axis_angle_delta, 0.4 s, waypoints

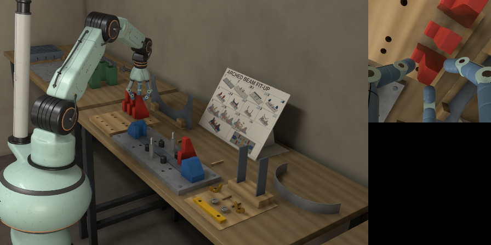R 490 342 993, 0 10 -99, 100 0 0, 44, tips 0 -30 146, 26 15 146, -25 14 147. Base. Camera -456 -1352 1706, 53 75 -40, 82 -57 4

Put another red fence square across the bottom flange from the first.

position: 0.0 -0.1 -2.1; rotation: 1.00 -0.06 -0.03 0.6; gripper: 3.0; thumb: 0.0 0.7 0.0; index: -0.6 -0.4 0.0; middle: 0.7 -0.4 0.0
